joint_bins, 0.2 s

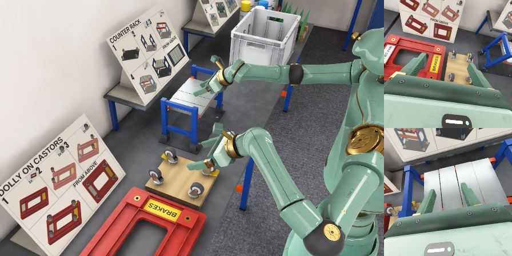R joints 77 8 -57 73 47 -93 -101, 716 -52 237, 78 0 -63, 0 -100 0, 62. L joints 54 78 -32 126 -149 78 24, 537 376 306, 82 0 -58, 0 -100 -1, 101. Torso joints 304. Base. Camera 242 1099 1074, 31 -70 -64, -91 -41 1

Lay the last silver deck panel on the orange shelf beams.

128 131 135 153 141 97 142 231 128 128 128 128 128 128 128 233 128 128 128 128
